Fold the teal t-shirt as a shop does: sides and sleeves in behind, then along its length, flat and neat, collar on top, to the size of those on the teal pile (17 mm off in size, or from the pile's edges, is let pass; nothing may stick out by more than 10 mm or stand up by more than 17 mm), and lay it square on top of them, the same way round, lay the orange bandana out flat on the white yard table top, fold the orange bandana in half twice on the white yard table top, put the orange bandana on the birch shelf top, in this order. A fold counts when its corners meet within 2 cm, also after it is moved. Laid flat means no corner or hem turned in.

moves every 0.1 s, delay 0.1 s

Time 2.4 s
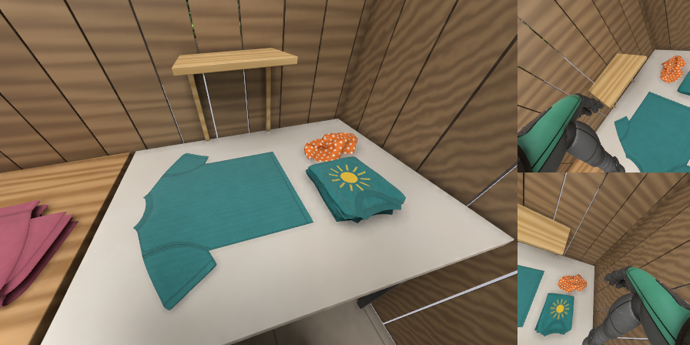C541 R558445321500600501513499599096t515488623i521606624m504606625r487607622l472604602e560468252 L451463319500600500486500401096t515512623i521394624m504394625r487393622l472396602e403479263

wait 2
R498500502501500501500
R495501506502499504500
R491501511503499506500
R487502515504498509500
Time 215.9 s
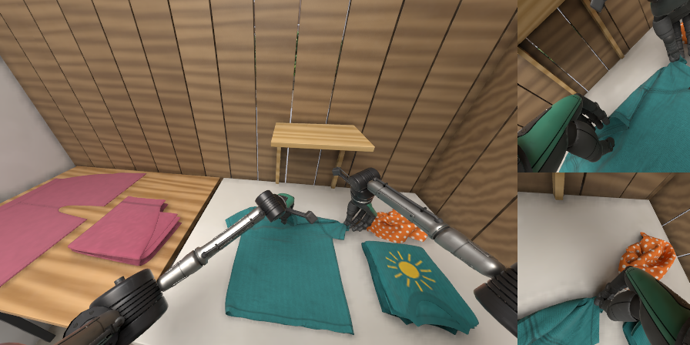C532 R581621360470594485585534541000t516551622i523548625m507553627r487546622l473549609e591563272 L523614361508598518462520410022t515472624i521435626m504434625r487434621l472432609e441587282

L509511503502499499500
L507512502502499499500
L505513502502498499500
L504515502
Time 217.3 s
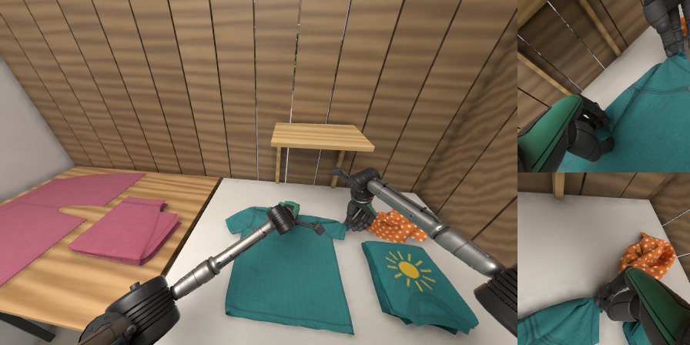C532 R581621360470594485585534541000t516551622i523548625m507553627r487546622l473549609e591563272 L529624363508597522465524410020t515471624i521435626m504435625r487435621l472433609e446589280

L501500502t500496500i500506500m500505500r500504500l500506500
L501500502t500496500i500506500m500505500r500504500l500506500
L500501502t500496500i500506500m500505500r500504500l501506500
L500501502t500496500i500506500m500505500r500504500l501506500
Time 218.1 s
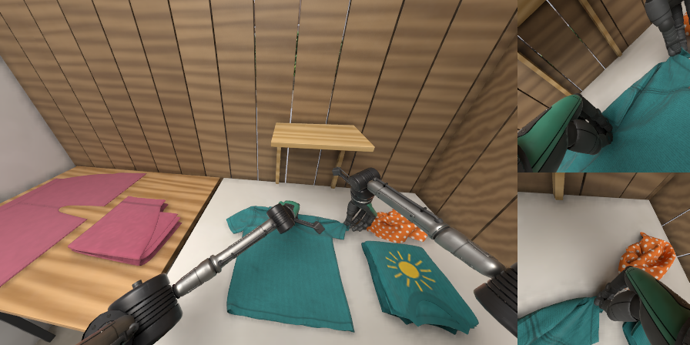C532 R581621360470594485585534541000t516551622i523548625m507553627r487546622l473549609e591563272 L529624365508597523465524410000t515462625i521449625m504448626r487445621l472448610e447588281

Lt500493499m500503499r500505500
Lt500492499r501505500
Lt502483493i499507497m500505497
Lt504470485i498515493m501509495
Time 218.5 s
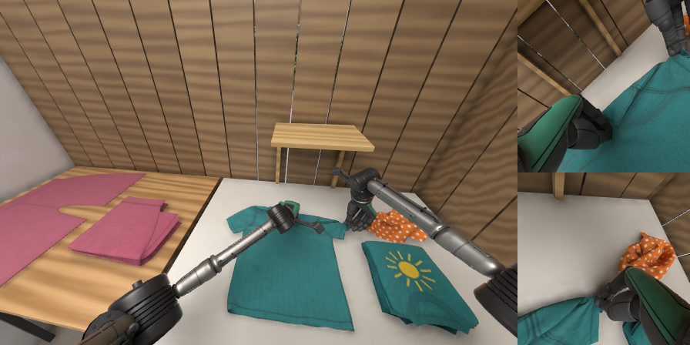C532 R581621360470594485585534541000t516551622i523548625m507553627r487546622l473549609e591563272 L529624365508597523465524410000t514459626i522450625m504452626r487451621l472451610e447588280

Lt506459477i497522489m501512493
Li497523489
L501498500t506462479i499525488
L501495501
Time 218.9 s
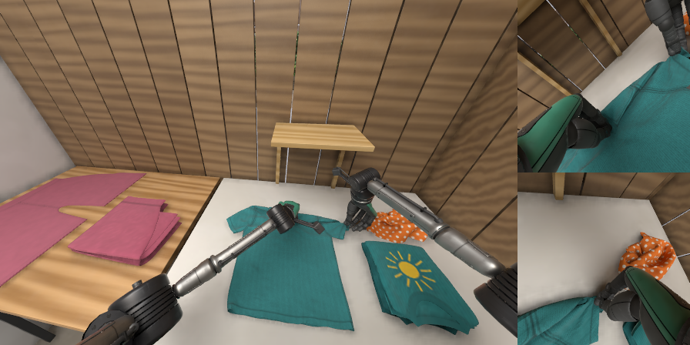C532 R581621360470594485585534541000t516551622i523548625m507553627r487546622l473549609e591563272 L529624365508597523465524410000t514453624i521448626m505453625r488453621l472451610e447588280

L502491502
L502487503500501500500
L502485505
L503485507500502500500e501491509
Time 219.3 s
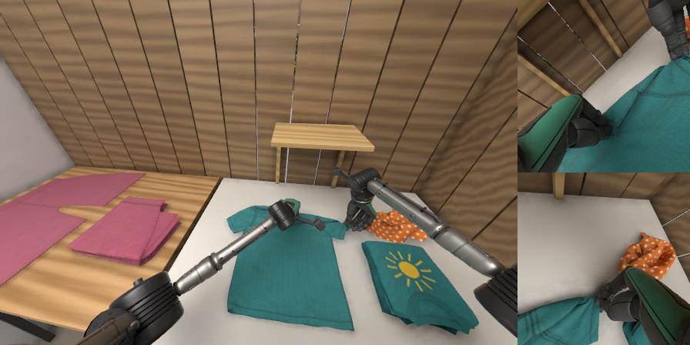C532 R581621360470594485585534541000t516551622i523548625m507553627r487546622l473549609e591563272 L530621365508597522464524410000t514452624i522449626m505452626r488453621l472451610e448588281

L504486509
L504487511
L505488513500501499500t501504501i499501500m499497500r500496500l500496500
L506490516500502500500
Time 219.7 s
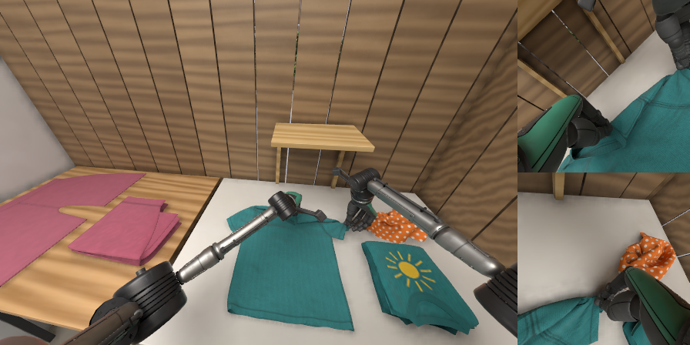C532 R581621360470594485585534541000t516551622i523548625m507553627r487546622l473549609e591563272 L531616369509597522463524410000t514452624i522449626m505452626r488453621l472451610e449584285

L506491517500502500500
L505494516t500498499i500503499
L503496512t501497498i500504499m500500499
L502498506t501499499i500503499m499500500
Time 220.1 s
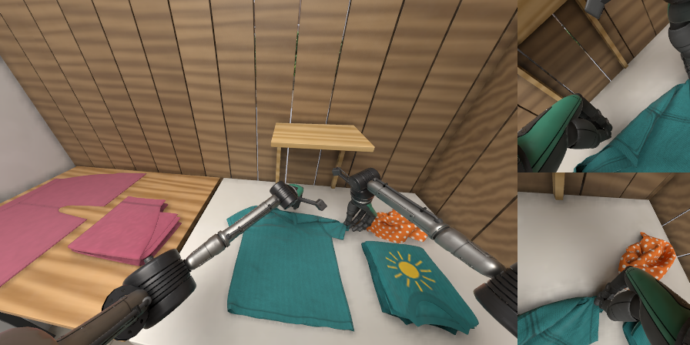C532 R581621360470594485585534541000t516551622i523548625m507553627r487546622l473549609e591563272 L533612375509597522461524411000t514456625i521448626m504450625r488450621l472448610e453580288

Li500502499
hold
Lt501499499m501500500
Lt501499499i500499500m501500500
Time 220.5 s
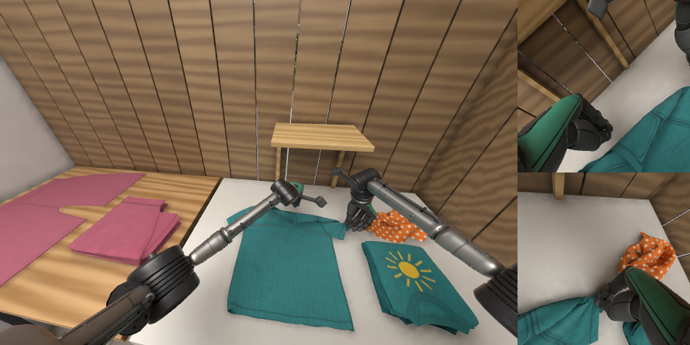C532 R581621360470594485585534541000t516551622i523548625m507553627r487546622l473549609e591563272 L534612377510597522461524411000t513458624i522451625m503450625r488449621l472447610e455578289

hold
Lt501496499m500501500
hold
hold
Lt501497499
hold
Lt501498499
Lt501497499
hold
hold
hold
hold
hold
hold
hold
hold
hold
hold
hold
hold
hold
hold
Li501497500
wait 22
L500500498t501498499i501495502m500500499r499499500l500499500
L500501496499500501500t501505500i502491502m500494500r499493501l500494500
L500503493497500501500t500513500i501484502m500487500r500489500l500490500
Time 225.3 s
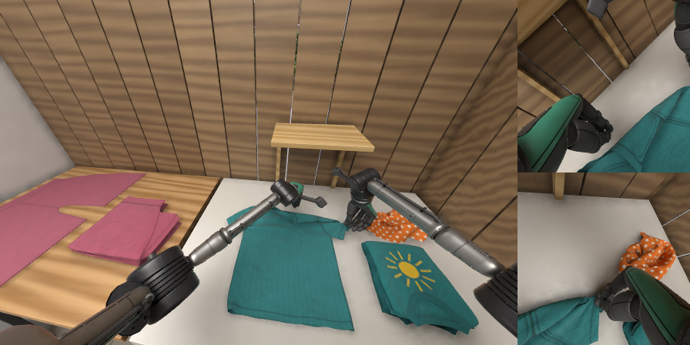C532 R581621360470594485585534541000t516551622i523548625m507553627r487546622l473549609e591563272 L534612376510597522461524411000t513459624i522450626m504450625r487449621l472447610e454579289

L501503490496499501500t500516500i500483501m500484500r500485500l500486500
L501505489495499502500l500491500
L500506489495499502500t501506500i499493498r500493500l500492500
L500508491495499502500
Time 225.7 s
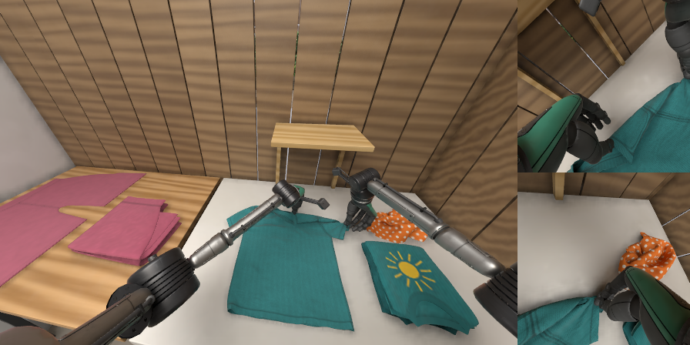C532 R581621360470594485585534541000t516551622i523548625m507553627r487546622l473549609e591563272 L534614372507598516461518410026t513474624i523433627m504434625r487434622l472433610e455579288

L500508493495499502500t501500500i499499499
L500509496495499503500i499500500
L500509497495499502500
L500511498495499502500t501499501i500501500
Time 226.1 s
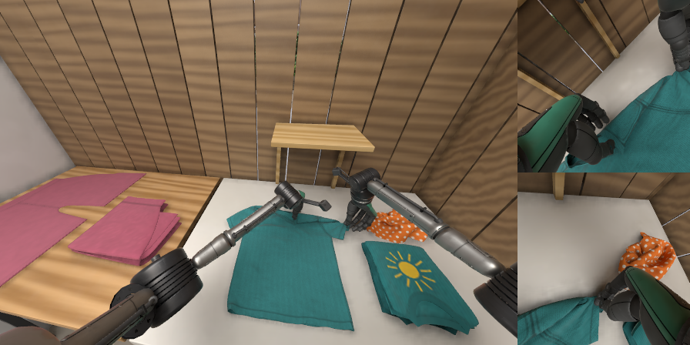C532 R581621360470594485585534541000t516551622i523548625m507554627r487546622l473549609e591563272 L534618370504599510462510408028t514475624i521432626m504433625r487432622l472430610e456579288

L499512498495499502500i500501500
L500511499495499502500
L500510500496499502500
L500508500497499502500e504494504
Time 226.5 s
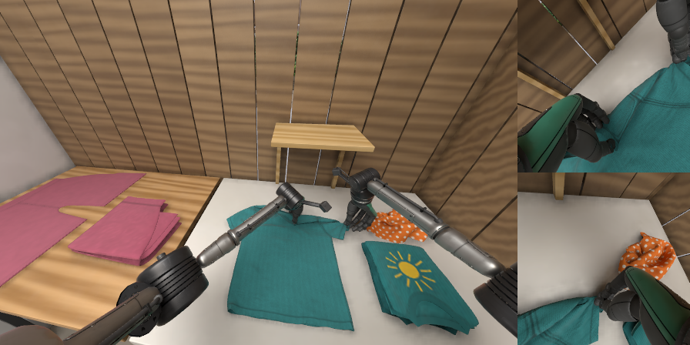C532 R581621360470594485585534541000t516551622i523548625m507554627r487546622l473549609e591563272 L534622369501600502463503407026t515474625i521433626m504433625r487432622l472430610e459578288

L500507500498499501500e501494504
hold
hold
hold
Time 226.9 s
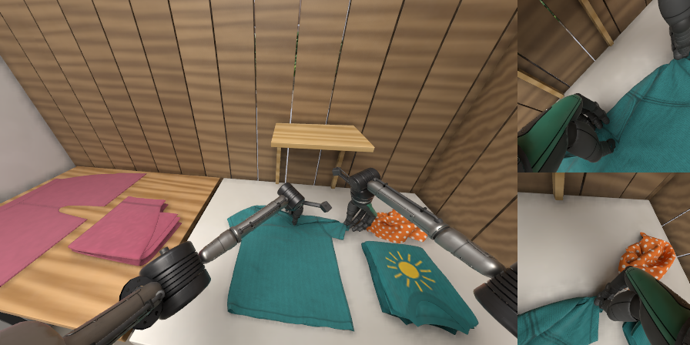C532 R581621360470594485585534541000t516551622i523548625m507554627r487546622l473549609e591563273 L534624369500600500464500407026t515474625i521433625m504433625r487432622l472430610e460576290

hold
Lm500499501
Lt500494500i500505500m500504501r500505500l500506500
L500502500
R500500500 Lt500494500i500506500m500505500r500505500l500506499
Lt500494500i500506500m500506500r500505500l501507499
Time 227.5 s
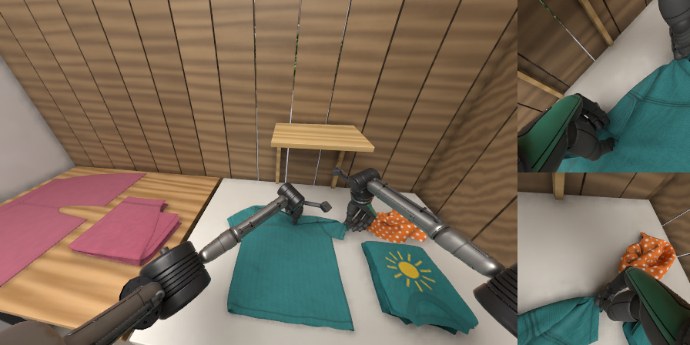C532 R581621360470594485585534541000t516551622i523548625m507554627r487546622l473549609e591563272 L534624369500600500464500407020t515471625i521436626m504436626r487436622l472434610e461576290

Lt500493500i500506500m500506500r500505500
Lt500493499i500507499m500506499r500505500l500505500
Lt500492499i500507499m500506499r500505500l500504500
Lt500492499i500507499m500506499r500505500l500504500
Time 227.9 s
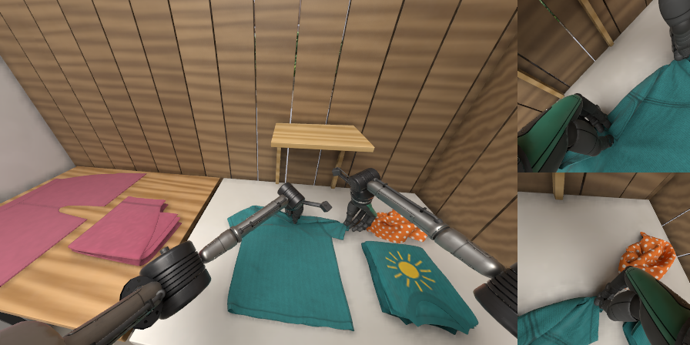C532 R581621360470594485585534541000t516551622i523548625m507554627r487546622l473549609e591563272 L534624369500600500464500407009t515466625i521442626m504442626r487441622l473441609e461576290

Lm500505500r500505500l500504500
Lt500492499i500505499m500505500r500505500l500504500
Lt501497499i500505499m500505500r500506500l500504500
L499503500i499505499m500506500r500506500l500505500
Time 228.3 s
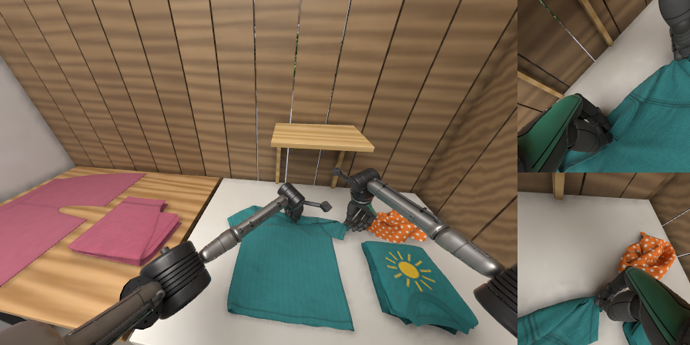C532 R581621360470594485585534541000t516551622i523548625m507554627r487546622l473549609e591563272 L534624369500600500464500407001t514463626i522447626m504447626r487447622l472446609e461576290

Li499506499m501502499
Lt501487496i499504498m501503498
Lt503471489i499511495m501506496
Lt505459480i498518491m501510495
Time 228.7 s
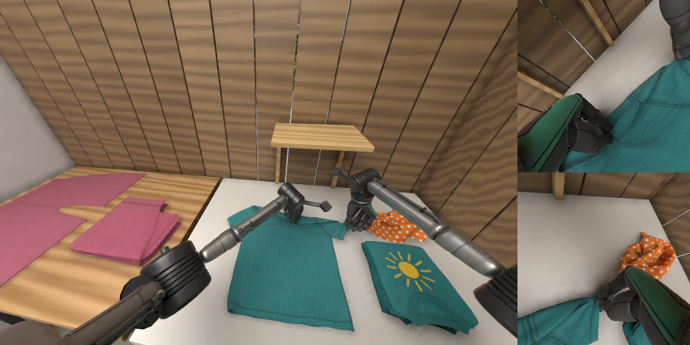C532 R581621360470594485585534541000t516551622i523548625m507554627r487546622l473549609e591563272 L534624369500600500464500407000t514464626i521450626m504449626r487453622l472451609e461576290

Lt506457477i498521490m501511494
Li497521489
L500503501
Li498522489
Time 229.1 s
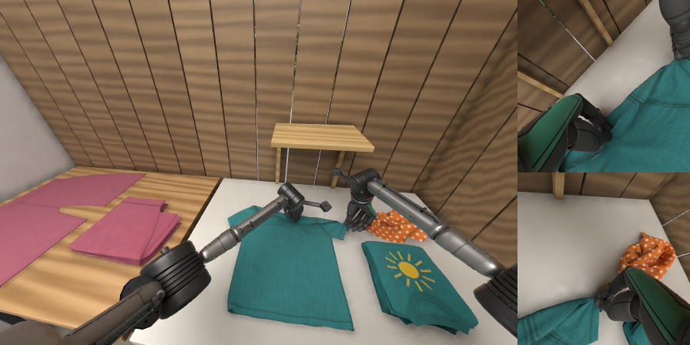C532 R581621360470594485585534541000t516551622i523548625m507554627r487546622l473549609e591563272 L534624369500600500464500407000t515461625i521448626m507449625r487453622l472451609e461576290

Le498496504
L500503501
hold
L500503501
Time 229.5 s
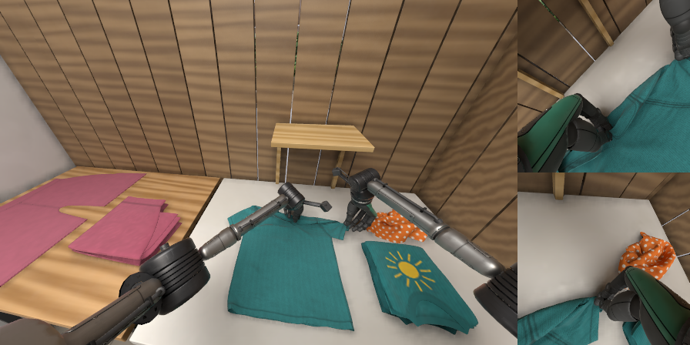C532 R581621360470594485585534541000t516551622i523548625m507554627r487546622l473549609e591563273 L534624370500600500464500407000t515461625i521448626m507449625r487453622l472451609e460574291

L500503501
hold
hold
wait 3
L499500500
